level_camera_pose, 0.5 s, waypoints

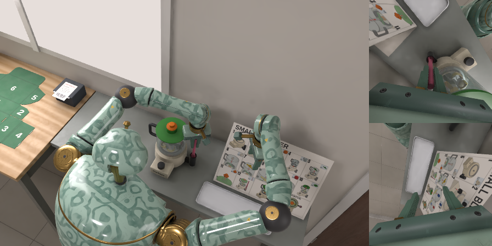R 318 1038 653, 0 100 0, -9 0 100, 60. L 105 1158 796, 0 100 -1, -98 0 -18, 12. Base. Camera 1318, 4 78 62, 100 -5 0
R579759413500600500491500600060 L526789449500600499402500482012 B500500500

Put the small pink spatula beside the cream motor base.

L526790449500600499402500482026
